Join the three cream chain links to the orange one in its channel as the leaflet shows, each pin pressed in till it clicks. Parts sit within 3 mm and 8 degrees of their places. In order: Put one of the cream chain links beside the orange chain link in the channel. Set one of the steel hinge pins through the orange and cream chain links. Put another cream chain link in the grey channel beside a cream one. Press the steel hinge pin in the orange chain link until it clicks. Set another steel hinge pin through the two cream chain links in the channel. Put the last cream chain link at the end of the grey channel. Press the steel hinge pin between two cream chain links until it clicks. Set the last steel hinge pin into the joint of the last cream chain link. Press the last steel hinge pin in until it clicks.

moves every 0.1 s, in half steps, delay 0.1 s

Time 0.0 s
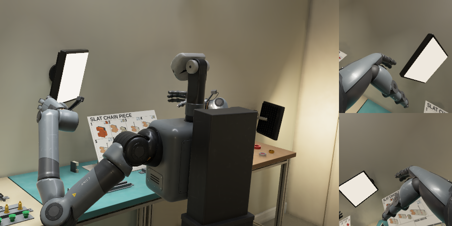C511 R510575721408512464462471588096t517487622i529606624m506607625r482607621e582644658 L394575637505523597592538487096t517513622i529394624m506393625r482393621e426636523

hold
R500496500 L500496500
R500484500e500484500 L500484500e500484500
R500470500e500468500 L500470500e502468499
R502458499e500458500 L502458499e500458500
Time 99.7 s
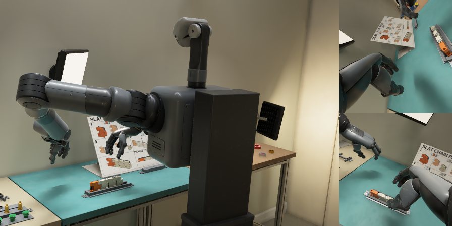C511 R448624649474594478434499575049t516514623i527580625m506580625r487540567e558617659 L390630646477593527466518408045t517484624i526423625m506422625r487459566e404546534

done
